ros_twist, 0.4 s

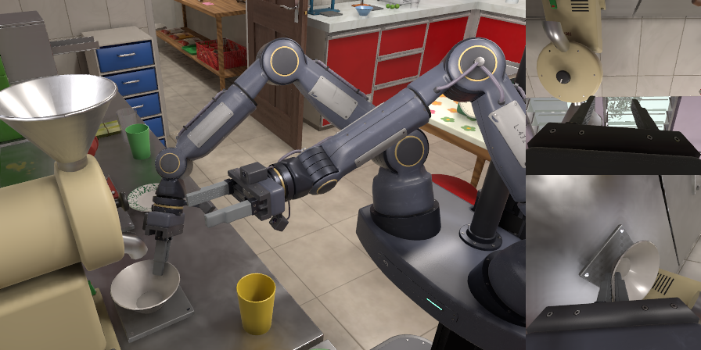R 629 -286 907, 40 40 -82, 50 65 56, 5. L 582 -120 1150, 100 1 0, -1 100 9, 65. Camera 778 409 1553, -43 -74 -52, -86 51 -1

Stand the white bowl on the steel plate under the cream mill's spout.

right_twist: {linear: {x: 0.000, y: -0.001, z: -0.002}, angular: {x: 0.00, y: 0.01, z: 0.00}}
right_gripper: {position: 0.028}
left_twist: {linear: {x: 0.000, y: 0.000, z: 0.000}, angular: {x: 0.00, y: 0.00, z: 0.00}}
left_gripper: {position: 0.065}
